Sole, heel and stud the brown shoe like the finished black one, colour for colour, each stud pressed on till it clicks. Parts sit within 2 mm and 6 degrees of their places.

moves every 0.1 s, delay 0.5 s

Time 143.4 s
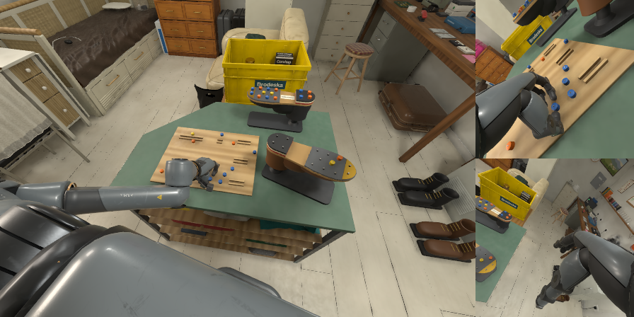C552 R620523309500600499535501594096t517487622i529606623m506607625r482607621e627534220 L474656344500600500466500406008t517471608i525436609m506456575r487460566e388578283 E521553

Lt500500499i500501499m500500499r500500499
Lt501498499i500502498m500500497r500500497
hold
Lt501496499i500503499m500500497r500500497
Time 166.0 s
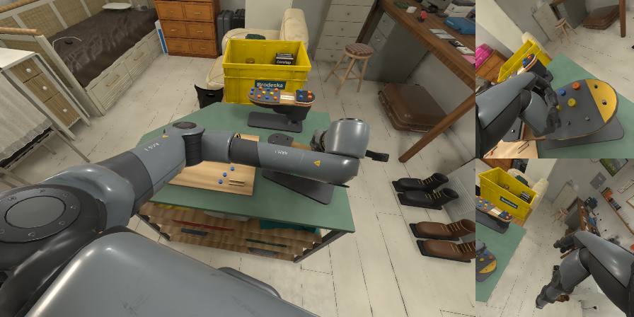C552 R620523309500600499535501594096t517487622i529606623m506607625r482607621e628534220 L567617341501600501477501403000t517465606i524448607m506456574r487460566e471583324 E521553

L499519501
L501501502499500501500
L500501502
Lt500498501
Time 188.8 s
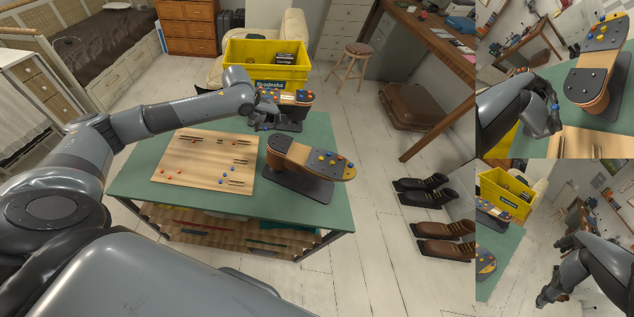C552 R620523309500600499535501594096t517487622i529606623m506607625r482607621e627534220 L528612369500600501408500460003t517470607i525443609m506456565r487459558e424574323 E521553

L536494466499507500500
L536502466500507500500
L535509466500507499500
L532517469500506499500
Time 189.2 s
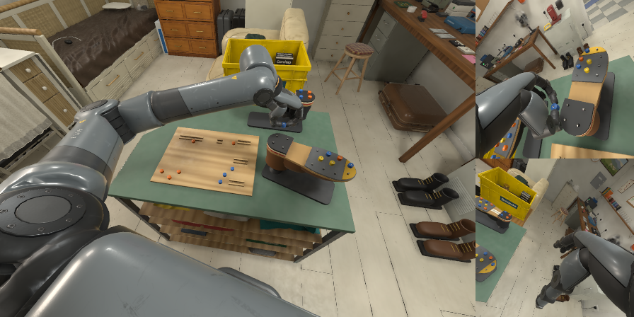C552 R620524309500600499535501594096t517487622i529606623m506607625r482607621e627534219 L541600357500600500404500471003t517470607i525443609m506456565r487459558e433570328 E521553

L529524473500506500500
L521527479500504500500
L514527487500502499500
L507524493
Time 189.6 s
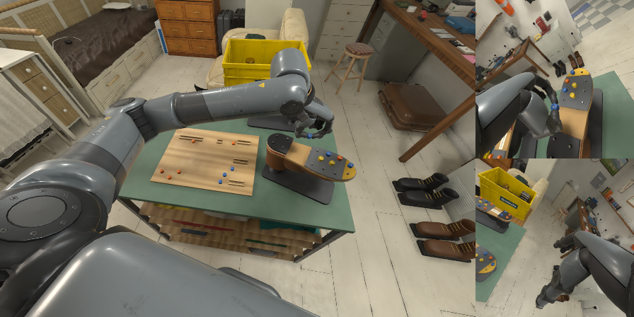C552 R620524309500600499535501594096t517487622i529606623m506607625r482607621e627534220 L557600342500600500402500481003t517470607i525443609m506456565r487459558e446572330 E521553

L502518497500501500500
L500509499
hold
hold
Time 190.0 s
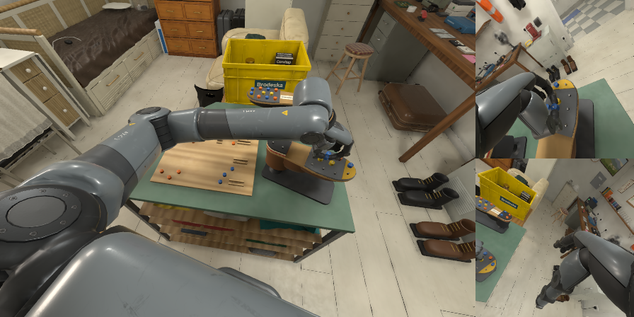C552 R620524309500600499535501594096t517487622i529606623m506607625r482607621e627534220 L567611332499600500401499488003t517470607i525443609m506456565r487459558e454577328 E521553

hold
L500503501
L501506501
L501506500
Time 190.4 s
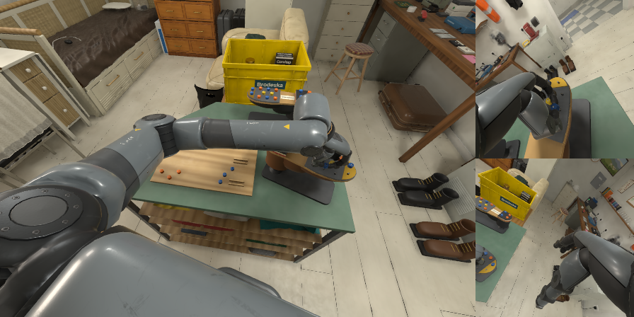C552 R620524309500600499535501594096t517487622i529606623m506607625r482607621e627534219 L568616332499600500401499489003t517470607i525443609m506456565r487459558e455580327 E521553

L500504500
L500504500
L500504500
hold
hold
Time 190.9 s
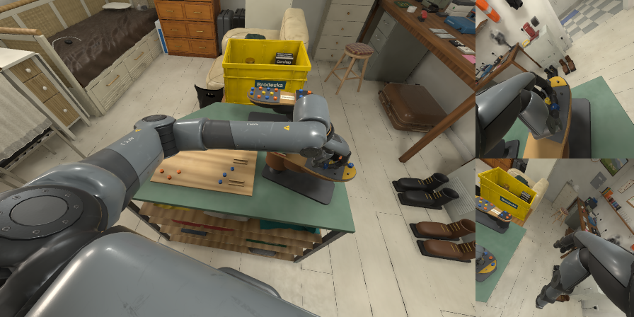C552 R620524309500600499535501594096t517487622i529606623m506607625r482607621e627534219 L568618332500600500401500489003t517470607i525443609m506456565r487459558e455580327 E521553

hold
Lt500498500i500502499r500499500
Lt500499500i500501500r500500499
Lt500501500i500499500r500501500
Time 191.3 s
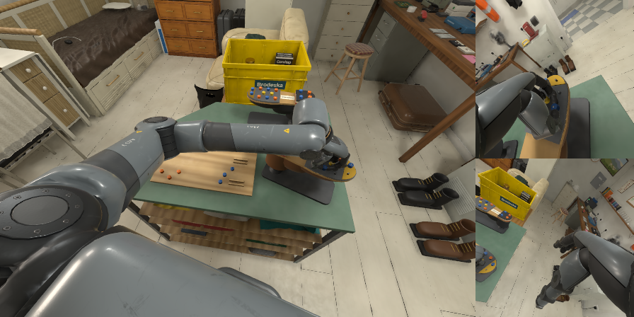C552 R620524309500600499535501594096t517487622i529606623m506607625r482607621e627534220 L568620332500600500401500488003t517470607i525444609m506456565r487459558e455581327 E521553

Lt500502500i500498500r500501500
Lt500503500i500497500
Lt500503500i500497500
Li500496500m500500501r500500501
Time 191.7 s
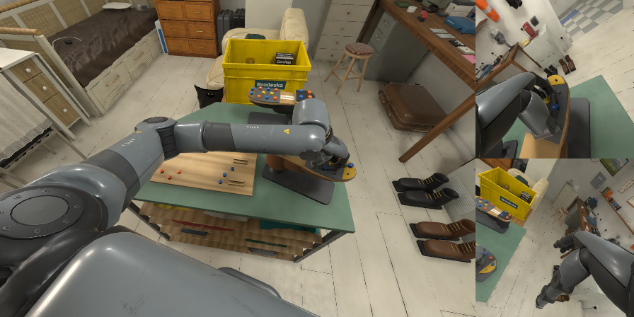C552 R620524309500600499535501594096t517487622i529606623m506607625r482607621e627534220 L568619332500600500401500489004t517470608i525443609m506456565r487458558e455581327 E521553

Lt500499500i500496500m500500505r500500505
L499498500t500497500m500501507r500501506
L500494500m500500507r500500506
L499492500m500500505r500500504
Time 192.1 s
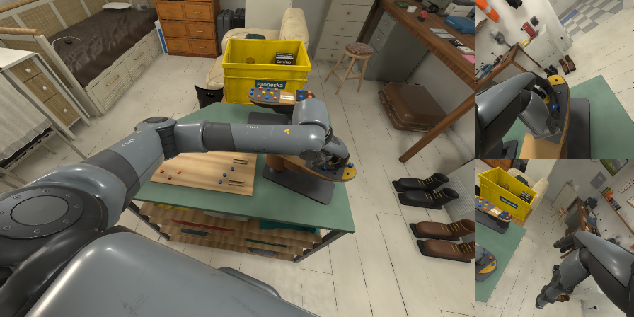C552 R620524309500600499535501594096t517487622i529606623m506607625r482607621e627534219 L568620332500600500401500489008t517473608i525441609m506456565r487459558e455581327 E521553

L498491499e498494503
L498493499m500500502e498494503
Lr500500501
hold
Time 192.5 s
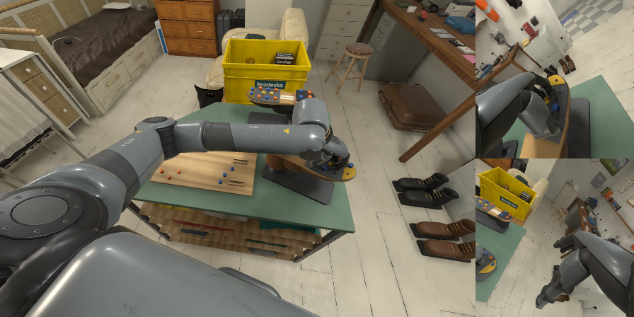C552 R620524309500600499535501594096t517487622i529606623m506607625r482607621e627534220 L568618332500600500401500489008t517472608i525437609m506457571r487460564e455581327 E521553

hold
Lt500496500i499505500
L500501500
L500502500i499506500
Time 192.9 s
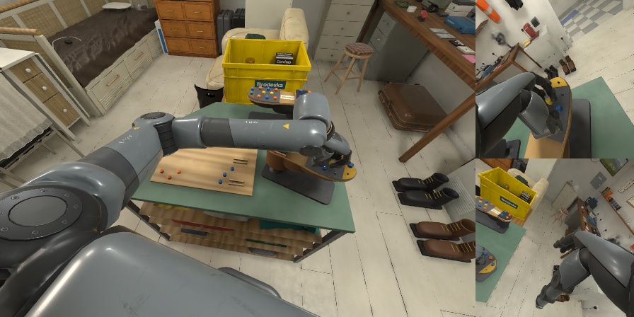C552 R620523309500600499535501594096t517487622i529606623m506607625r482607621e627534220 L567616332499600500401499489008t517471607i525437609m506457575r487460567e454579328 E521553

L500503500t500497500i499506499
Li499506500
L500502500t500497500i499505500
L500503500t500497500i499504500
L500505500t500501500i500501500
L500508500t501498498i500502498m500500499r500500499
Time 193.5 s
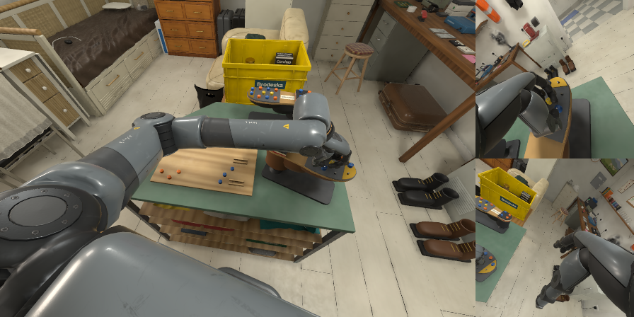C552 R620523309500600499535501594096t517487622i529606623m506607625r482607621e627534220 L568616332500600500401500489001t517467608i525442609m506457575r487460567e454579328 E521553

L500510500t501497499i500503498m500500497r500500498
L500511500r500500497
L500513500m500500497r500500497
L500515500t501497500m500500497r500500497
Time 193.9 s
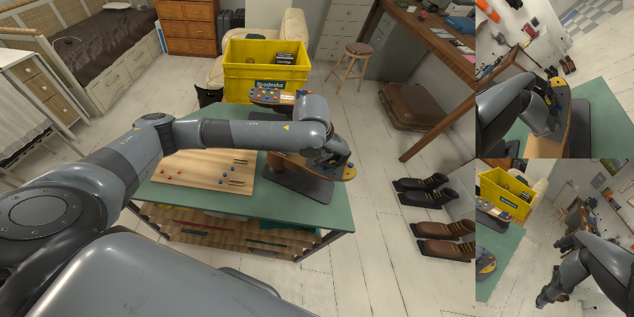C552 R620523309500600499535501594096t517487622i529606623m506607625r482607621e628534220 L568617332500600500401500489000t517465608i524448609m506457575r487460567e455579328 E521553

L501517500
L501519500
L502501501500500501500
L501501501
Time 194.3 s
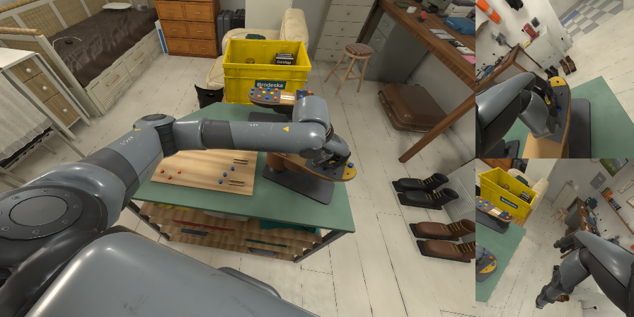C552 R620523309500600499535501594096t517487622i529606623m506607625r482607621e628534220 L568618332500600500401500489000t517465606i524451607m506456572r487460564e455580328 E521553

hold
Lt500497500i500501500m500500499r500499499
Li500502500m500499498
R500500501 Lt501496500i500503499r500499498
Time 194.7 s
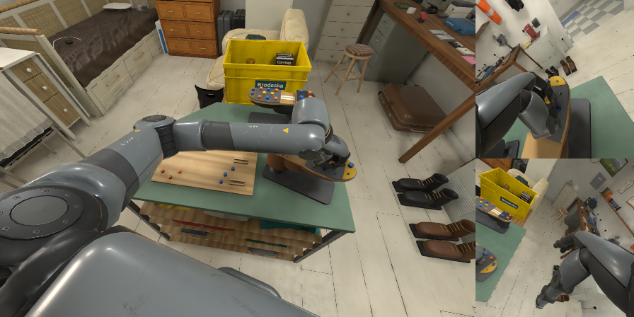C552 R620523309500600499535501594096t517487622i529606623m506607625r482607621e628534220 L568618332501600501401501489000t517466605i524451606m506456570r487460562e455580328 E521553

L499501500499500501500m500500498
R500501501 L497491500t501500500i500498500m500501501r500500501
L493480502t500508503i501488502m500501505r500501504
L478473507500499500500t500512503i502483502m500500507r500500506
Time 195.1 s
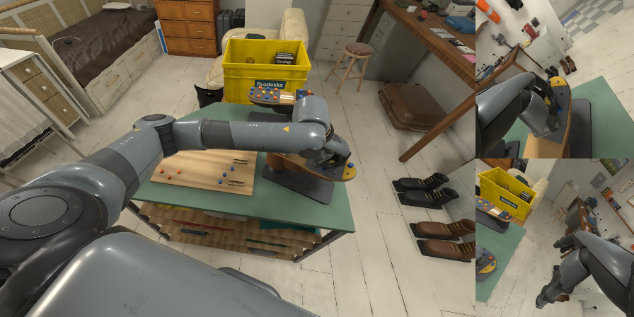C552 R620523309500600499535501594096t517487622i529606623m506607625r482607621e628534220 L568617332500600501401500489000t517463606i524451607m506456569r487459561e455580327 E521553

L461472513500498500500t499511502i501485501r500501505
L448477518500498500500
L441484520499497500500t500502499m500500501
L439492521499497500500
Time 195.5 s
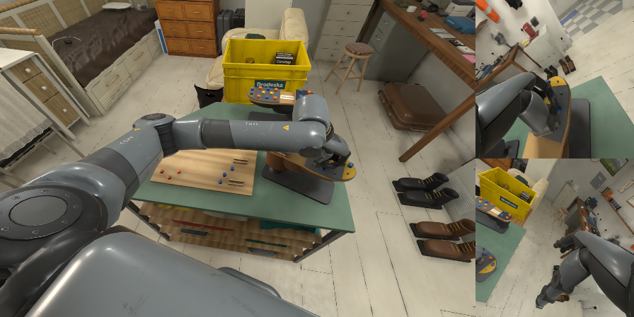C552 R620524309500600499535501594096t517487622i529606623m506607625r482607621e627534220 L567615332499600500401499489000t518463606i524450607m506456568r487459561e453578328 E521553

L439499521500497501500
R501500499 L440508521500497501500
L441516521499497500500e452485474
L445527519499497500500
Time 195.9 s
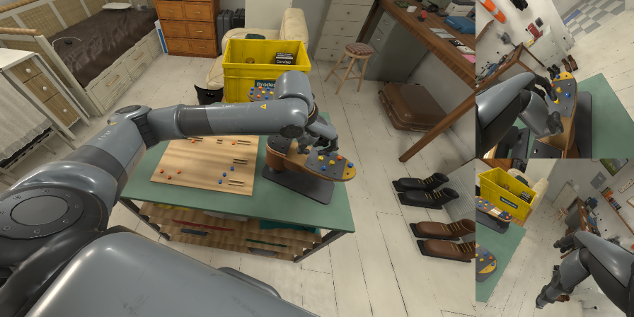C552 R620523309500600499535501594096t517487622i529606623m506607625r482607621e627534220 L546603339500600500401500485013t517474608i526433609m506456574r487460567e434573327 E521553

L450538517500497501500
L459548514500497501500
L468553512500497501500
L478555508500497501500
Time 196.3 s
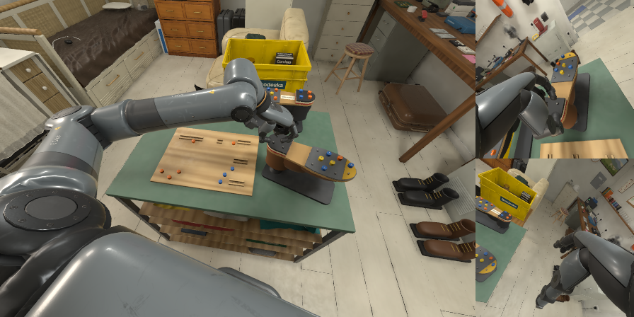C552 R620523309500600499535501594096t517487622i529606623m506607625r482607621e627534220 L523605347500600500402500481013t517474608i526433609m506456575r487460567e411568317 E521553

L485555506
L491548503500499500500
L495538501500499500500
L498528500
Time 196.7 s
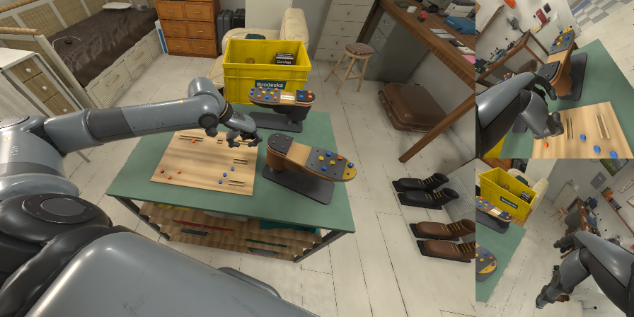C552 R620524309500600499535501594096t517487622i529606623m506607625r482607621e628534220 L502623354500600499403500476013t517474608i526433609m506456575r487460567e400568307 E521553

L499521500
L500510500
L500503500
hold
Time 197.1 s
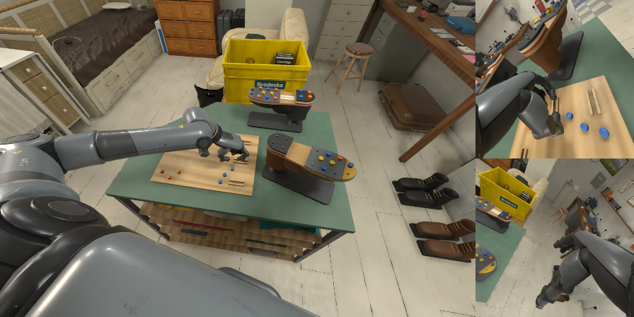C552 R620524309500600499535501594096t517487622i529606623m506607625r482607621e627534219 L496645356500600499404499474013t517474608i526433609m506456575r487460567e401577304 E521553

hold
hold
L500501499501499500500
L501503498
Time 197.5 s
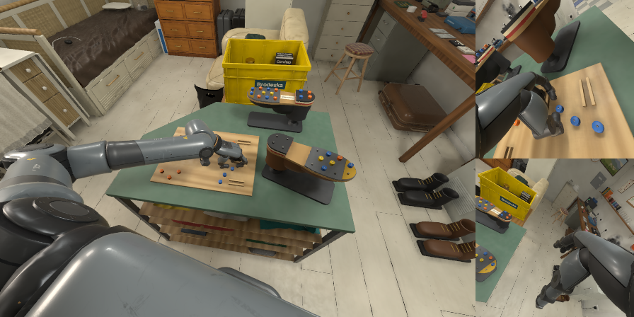C552 R620524309500600499535501594096t517487622i529606623m506607625r482607621e627534220 L496653356500600499404499473013t517474608i526433609m506456575r487460567e402579304 E521553

L501505499
L500506500500500499500
L500506500
L500506499
L500505500
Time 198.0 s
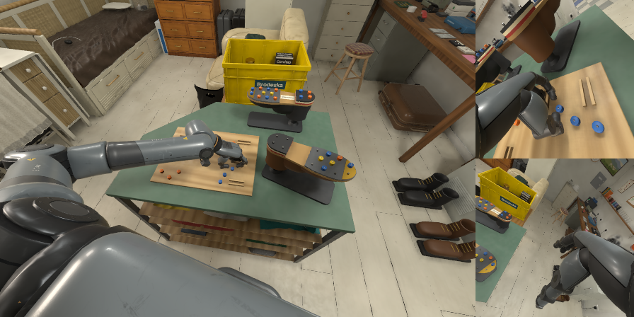C552 R620524309500600499535501594096t517487622i529606623m506607625r482607621e627534220 L496653356499600500404499473013t517474608i526433609m506456575r487460567e402580303 E521553

L500505500
L500500500
Lt500501500
Lt500501500
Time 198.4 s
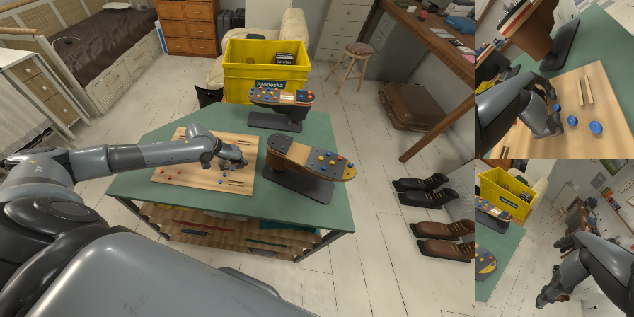C552 R620524309500600499535501594096t517487622i529606623m506607625r482607621e627534220 L496656356500600500404500473013t517474608i526433609m506456575r487460567e402581303 E521553

hold
hold
hold
L499500500t500498500i500502500
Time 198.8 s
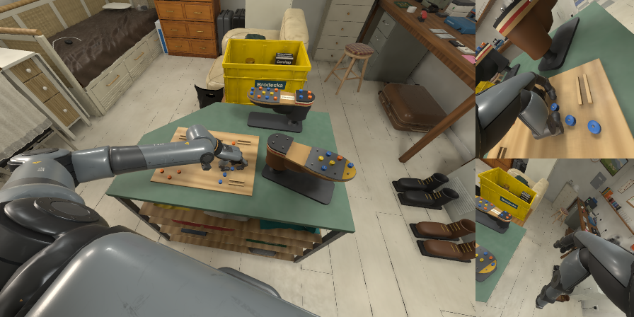C552 R620524309500600499535501594096t517487622i529606623m506607625r482607621e627534220 L496657356500600500404500473013t517474608i526433609m506456575r487460567e402582303 E521553

Lt500495500i500504500
Li500504500
Li500504500
Lt500498500i500504500
L500501500i500504500
Lt500498500i500505500
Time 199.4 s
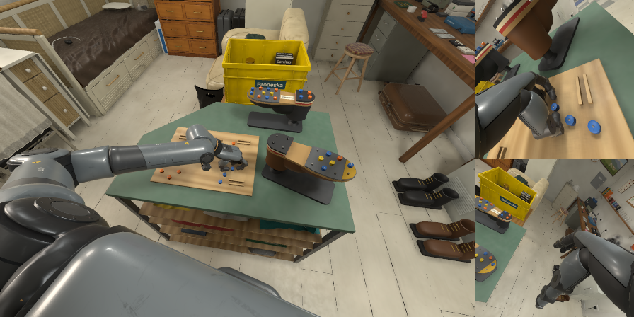C552 R620524309500600499535501594096t517487622i529606623m506607625r482607621e627534220 L496657356500600500404500472012t517474607i526434609m506456575r487460567e402582303 E521553

L500501500t500498500i500505500
Lt500501500i500500499
L500502500t500498499i500501499m500500498r500499498
Li500502498m500500497r500500497
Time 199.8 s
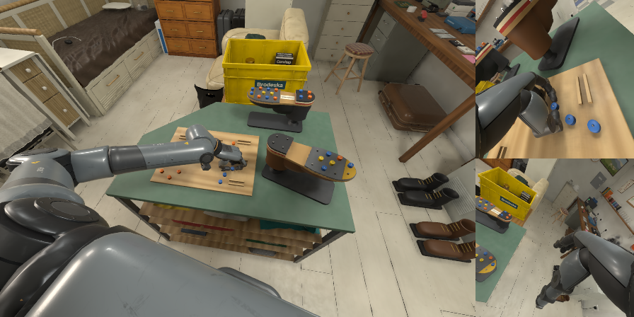C552 R620524309500600499535501594096t517487622i529606623m506607625r482607621e627534220 L496657356500600500404500472005t517469607i525440609m506456575r487460567e402582303 E521553

Lt501497499i500504499
Lm500500497r500500497
Lt501497499m500500497r500500497
Lm500500497r500500497
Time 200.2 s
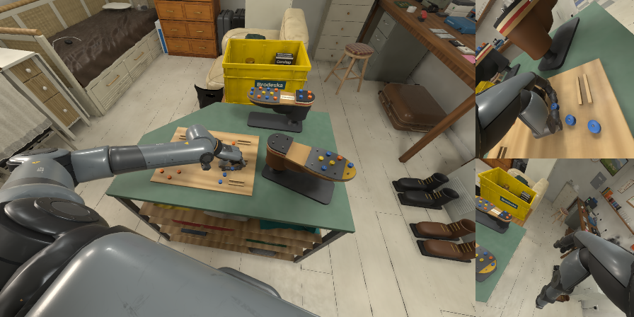C552 R620524309500600499535501594096t517487622i529606623m506607625r482607621e627534220 L496657356500600500404500473004t517469607i525442609m506456575r487460567e402582303 E521553

L500499500m500500497r500500497
L500490500
L500478500m500500497r500499498
L502465499
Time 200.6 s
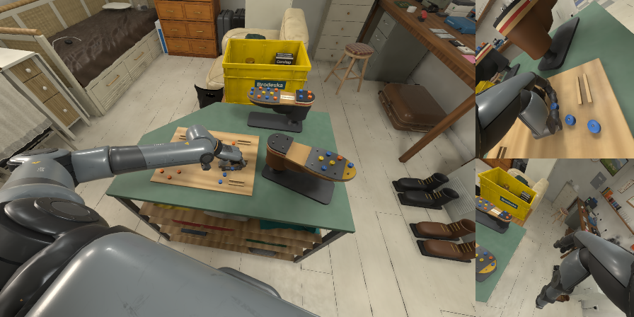C552 R620524309500600499535501594096t517487622i529606623m506607625r482607621e627534220 L496657356500600500404500473003t517469607i525442608m506456571r487460563e402582303 E521553

L505456498
L509450497
L513449496
L519452494
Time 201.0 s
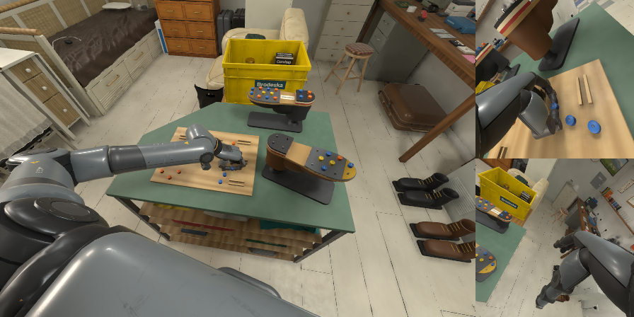C552 R620524309500600499535501594096t517487622i529606623m506607625r482607621e627534219 L496654356500600500404500472003t517469607i525442609m506456567r487460559e401579303 E521553

L524455492
L530459490
L534462489
L539467487
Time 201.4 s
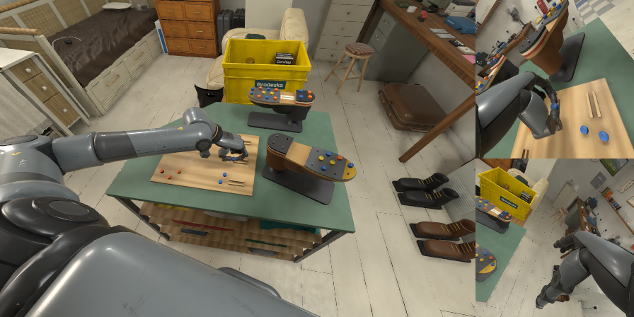C552 R620524309500600499535501594096t517487622i529606623m506607625r482607621e627534220 L499634355500600500404500472003t517469607i525442609m506456566r487459559e399571305 E521553

L543472485
L545478485500499500500
L547483485
L548488484
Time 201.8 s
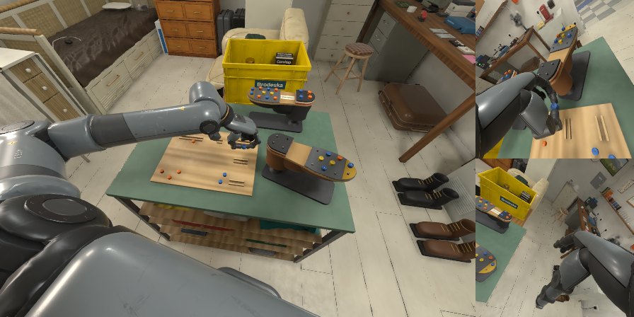C552 R620524309500600499535501594096t517487622i529606623m506607625r482607621e627534220 L510615351500600500404500473003t517469607i525442609m506456566r487459559e406569312 E521553

L549492483
L549496483
L549500483
L550504483e547501506
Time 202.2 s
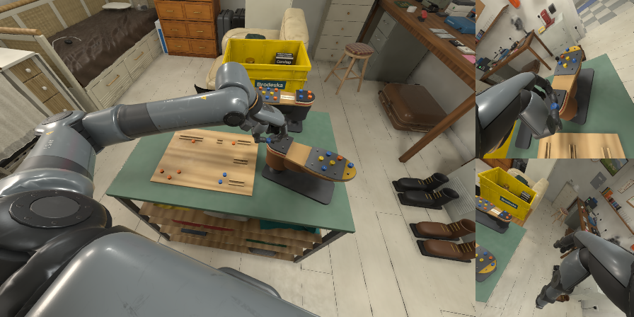C552 R620524309500600499535501594096t517487622i529606623m506607625r482607621e627534220 L529603345500600500404500472003t517469607i525442609m506456566r487459559e422573322 E521553

L549508484e546500503
L547512485
L544516485
L537520487
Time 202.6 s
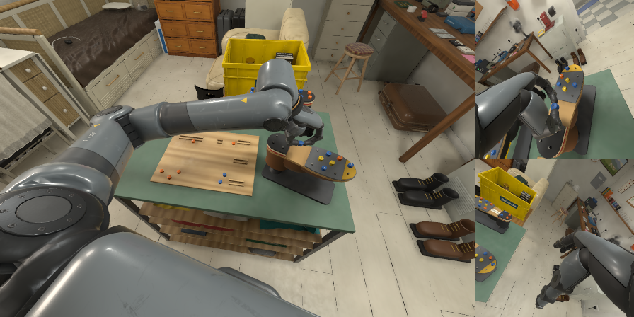C552 R620524309500600499535501594096t517487622i529606623m506607625r482607621e627534220 L551600338499600500404499472003t517469607i525442609m506456566r487459559e443575328 E521553

L529522490
L518520495
L508517498
L502510499
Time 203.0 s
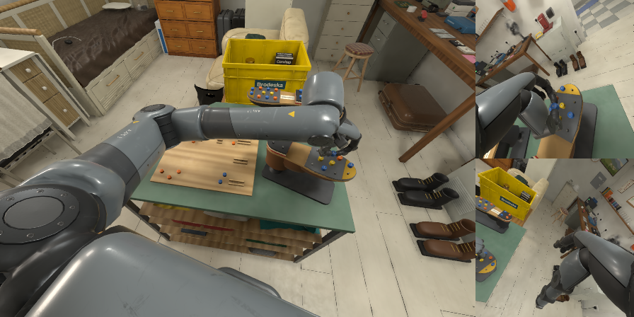C552 R620524309500600499535501594096t517487622i529606623m506607625r482607621e627534220 L573604331499600500404499472003t517469607i525442609m506456566r487459559e463575328 E521553

L500504500
hold
hold
L500503501
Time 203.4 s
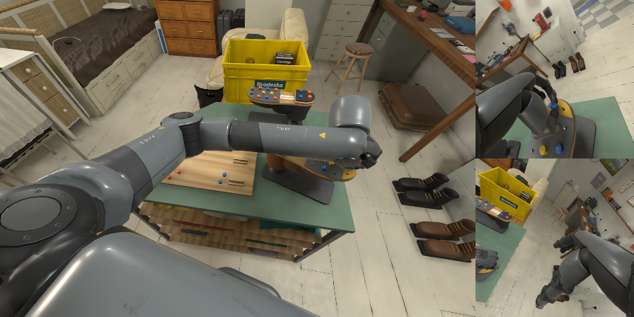C552 R620524309500600499535501594096t517487622i529606623m506607625r482607621e627534220 L584613327499600500404499472003t517469607i525442609m506456566r487459559e471578326 E521553

L500506501
L500506501
L500505500
L500504499t500497500i500504498m500499499r500499499
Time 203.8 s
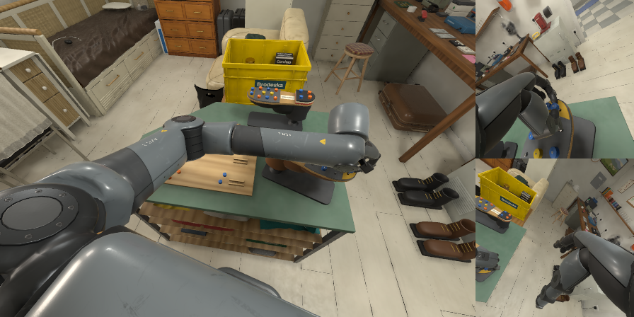C552 R620523309500600499535501594096t517487622i529606623m506607625r482607621e627534220 L584615327500600500404500472003t517469607i525442609m506456566r487459559e471579325 E521553

L500504499
L500503500
hold
hold
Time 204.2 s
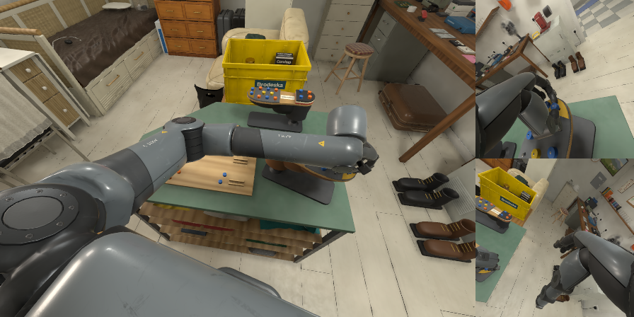C552 R620524309500600499535501594096t517487622i529606623m506607625r482607621e627534220 L584617327500600500404500472003t517469607i525442609m506456566r487459559e471580325 E521553

hold
Lt501498499i500502499
Lt500501500i500501500
Li500499500
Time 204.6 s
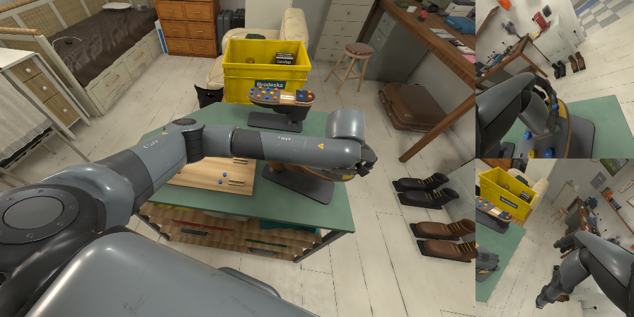C552 R620524309500600499535501594096t517487622i529606623m506607625r482607621e627534220 L585619327500600500404500472003t517469607i525443608m506455565r487458558e471581325 E521553

Lt500502500i500498500
Lt500502500i500497500
Lt500503500i500497500
Lt500501500i500496500m500500502r500500501
Lt500499500m500501505r500501505
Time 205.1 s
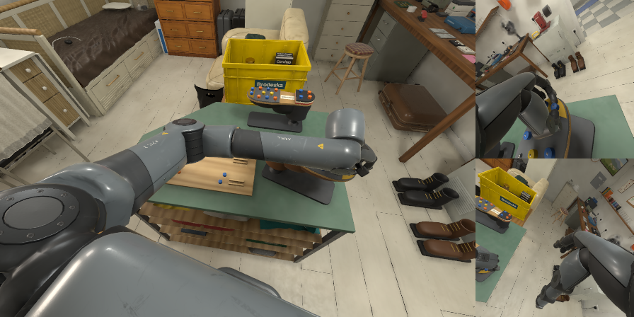C552 R620524309500600499535501594096t517487622i529606623m506607625r482607621e627534220 L585619327500600500404500472004t517470608i525442609m506455565r487458558e471581325 E521553

L500498500m500500506
L500494500t501499500m500500506r500501506
L500491499m500500505r500501505
L500490499
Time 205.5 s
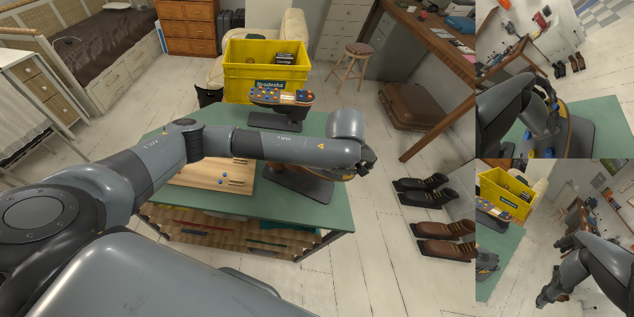C552 R620524309500600499535501594096t517487622i529606623m506607625r482607621e627534220 L584619327500600500404500472009t517472607i525439609m506455565r487458558e471581325 E521553

L500492499m500500502
hold
Lm500500501
L499500500
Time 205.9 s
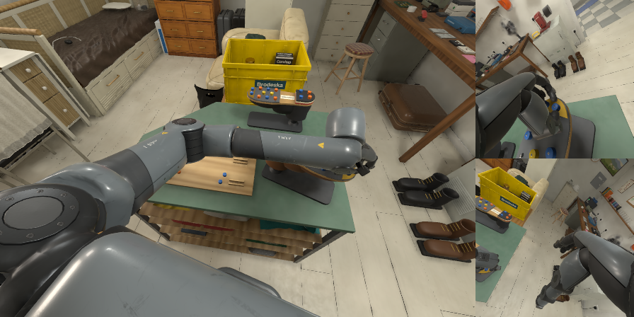C552 R620524309500600499535501594096t517487622i529606623m506607625r482607621e627534220 L584617327500600500404500472008t517471607i525437609m506456572r487459564e471580325 E521553

hold
Lt500495500i500505500
L500502500
L500503500i500505500
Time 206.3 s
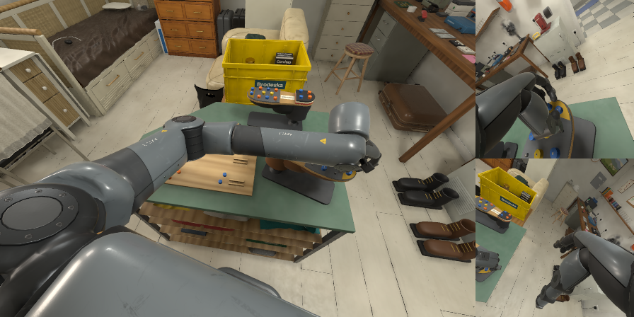C552 R620524309500600499535501594096t517487622i529606623m506607625r482607621e627534220 L584614327500600500404500472008t517471607i525437609m506456575r487460566e471579325 E521553

L500503500t500498500i500505500
L500502500t500498500i500505500
L500502500t500498500i500505500
L500503500t500497500i500505500
L500504500t500496500
L499507500t500498499i500501499
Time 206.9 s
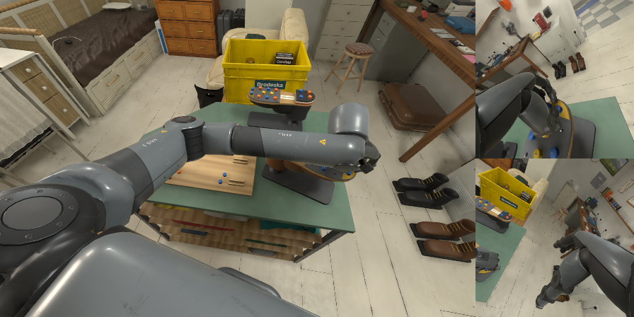C552 R620524309500600499535501594096t517487622i529606623m506607625r482607621e627534220 L584615327500600500404500472001t518467608i525442609m506456575r487460566e471579325 E521553

L500509500t500497498i500502498m500500498r500500498
L500511500m500500497r500500497
L500513501
L500514501m500500497r500500497
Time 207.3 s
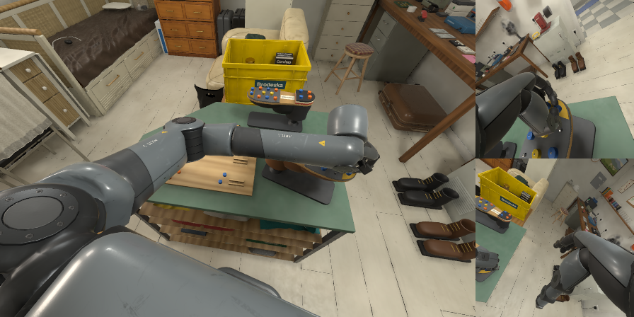C552 R620523309500600499535501594096t517487622i529606623m506607625r482607621e627534220 L585616327500600500404500472000t517465608i524448609m506456575r487460566e471580325 E521553

L500516501
L500518501
L500520501
L501502501500500501500
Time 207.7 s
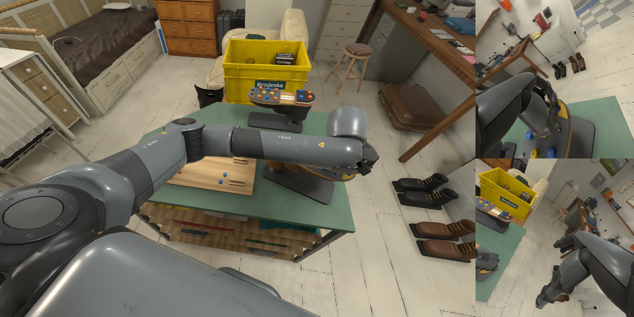C552 R620523309500600499535501594096t517487622i529606623m506607625r482607621e628534220 L585617327501600500404501472000t517464605i524449606m506456573r487460564e471581325 E521553

hold
Lt501498501m500500499r500499499
Lt501498501i500501501m500500498
Lt501497500i500501500r500499499
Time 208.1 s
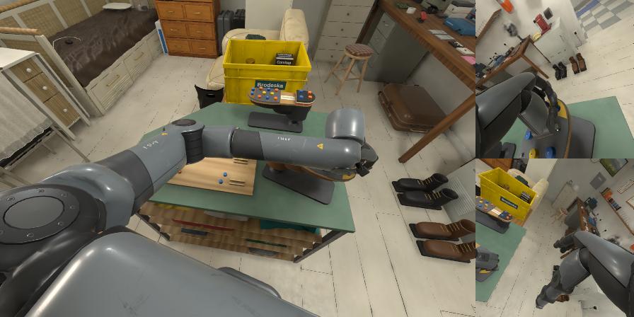C552 R620523309500600499535501594096t517487622i529606623m506607625r482607621e628534220 L585617328502600501404502472000t517465604i524450605m506456570r487460562e472581325 E521553

Lt501497500i500502499m500500498r500499498
L500503500500500502500t501496500i500503499m500500498e502506496
Lt501496499m500500497r500499498e505519488
Lt501495499i500504498r500500498e506529481
